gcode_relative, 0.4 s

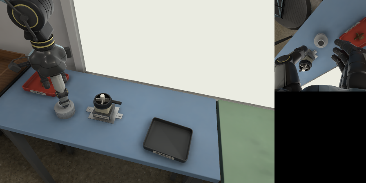R 528 -45 120, -1 0 -100, 91 42 0, 85, tips 0 -55 176, 30 53 178, 0 54 178, -30 53 178. Camera 39 -234 605, 69 -11 -72, -11 -99 5

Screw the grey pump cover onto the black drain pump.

G91 G1 X0.3 Y1.8 Z-17.6 A-0.1 B-0.3 C6.8 S86.0
